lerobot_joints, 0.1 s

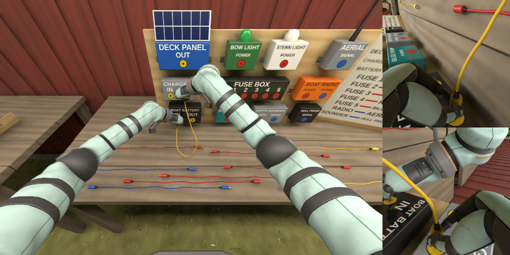R joints 77 14 -27 62 67 -74 -45, 687 29 228, 72 -8 -69, 1 99 -11, 4, tips 18 26 104, 13 48 105, 5 37 52. L joints 67 28 -47 58 86 -51 -66, 690 71 79, 67 5 -74, 4 99 11, 2, tips 17 -29 104, 13 -50 105, 5 -37 52. Torso joints 233. Base. Head 0 36. Camera 144 1 563, 72 0 -69, 0 -100 0
{"right_j1.pos": 76.7, "right_j2.pos": 13.6, "right_j3.pos": -27.4, "right_j4.pos": 61.9, "right_j5.pos": 66.9, "right_j6.pos": -73.7, "right_j7.pos": -45.3, "right_grip.pos": 5, "right_thumb_x.pos": 17.5, "right_thumb_y.pos": 26.3, "right_thumb_z.pos": 104.4, "right_index_x.pos": 13.5, "right_index_y.pos": 47.6, "right_index_z.pos": 105.0, "right_middle_x.pos": 5.3, "right_middle_y.pos": 37.5, "right_middle_z.pos": 52.5, "left_j1.pos": 67.4, "left_j2.pos": 28.1, "left_j3.pos": -46.8, "left_j4.pos": 58.3, "left_j5.pos": 86.5, "left_j6.pos": -51.3, "left_j7.pos": -66.3, "left_grip.pos": 2, "left_thumb_x.pos": 17.1, "left_thumb_y.pos": -29.2, "left_thumb_z.pos": 104.1, "left_index_x.pos": 13.4, "left_index_y.pos": -50.2, "left_index_z.pos": 105.1, "left_middle_x.pos": 5.5, "left_middle_y.pos": -37.4, "left_middle_z.pos": 52.5, "t1.pos": 233.4, "forward.pos": 0.0, "left.pos": 0.0, "turn_left.pos": 0.0, "pan.pos": -0.1, "tilt.pos": 36.1}

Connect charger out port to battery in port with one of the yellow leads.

{"right_j1.pos": 74.3, "right_j2.pos": 14.0, "right_j3.pos": -24.6, "right_j4.pos": 61.3, "right_j5.pos": 68.3, "right_j6.pos": -67.4, "right_j7.pos": -48.8, "right_grip.pos": 0, "right_thumb_x.pos": 17.1, "right_thumb_y.pos": 59.3, "right_thumb_z.pos": 87.4, "right_index_x.pos": 20.5, "right_index_y.pos": 17.2, "right_index_z.pos": 86.1, "right_middle_x.pos": 5.3, "right_middle_y.pos": 37.5, "right_middle_z.pos": 52.3, "left_j1.pos": 65.2, "left_j2.pos": 26.5, "left_j3.pos": -41.6, "left_j4.pos": 53.9, "left_j5.pos": 93.7, "left_j6.pos": -48.1, "left_j7.pos": -76.1, "left_grip.pos": 0, "left_thumb_x.pos": 16.2, "left_thumb_y.pos": -60.0, "left_thumb_z.pos": 87.6, "left_index_x.pos": 20.1, "left_index_y.pos": -18.2, "left_index_z.pos": 86.2, "left_middle_x.pos": 5.5, "left_middle_y.pos": -37.4, "left_middle_z.pos": 52.4, "t1.pos": 233.3, "forward.pos": 0.2, "left.pos": 0.0, "turn_left.pos": 0.0, "pan.pos": -0.3, "tilt.pos": 36.0}
